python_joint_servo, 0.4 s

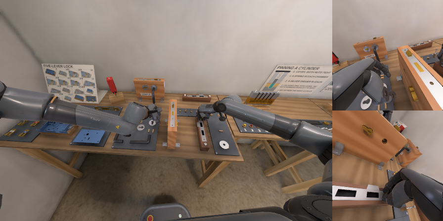R joints 35 73 -49 103 87 -41 -25, 588 -274 56, 7 -2 -100, 62 79 3, 1, tips 17 38 124, 24 57 124, 6 53 125, -13 40 63. L joints 95 57 -117 121 23 -41 135, 554 9 130, 4 -39 -92, -100 -6 -2, 25, tips 16 -18 123, 26 -75 125, 6 -44 74, -13 -40 67. Torso joints 705. Base. Camera 130 -6 613, 70 -5 -71, -7 -100 0
right.servo_j([0.614, 1.270, -0.860, 1.789, 1.517, -0.707, -0.428])
right.gripper.move(0.001)
right.move_thumb(0.017, 0.038, 0.124)
right.move_index(0.024, 0.057, 0.124)
right.move_middle(0.006, 0.053, 0.125)
right.move_ring(-0.013, 0.040, 0.063)
left.servo_j([1.658, 1.002, -2.041, 2.105, 0.405, -0.718, 2.360])
left.gripper.move(0.025)
left.move_thumb(0.016, -0.018, 0.123)
left.move_index(0.026, -0.075, 0.125)
left.move_middle(0.006, -0.044, 0.074)
left.move_ring(-0.013, -0.040, 0.067)
torso.move(0.705)
base.move(0.000, 0.000, 0.000)

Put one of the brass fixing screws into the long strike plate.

right.servo_j([0.615, 1.270, -0.860, 1.788, 1.517, -0.707, -0.428])
right.gripper.move(0.015)
right.move_thumb(0.017, 0.031, 0.124)
right.move_index(0.026, 0.064, 0.124)
right.move_middle(0.006, 0.062, 0.125)
right.move_ring(-0.013, 0.040, 0.064)
left.gripper.move(0.026)
left.move_thumb(0.017, -0.018, 0.123)
left.move_middle(0.006, -0.044, 0.075)
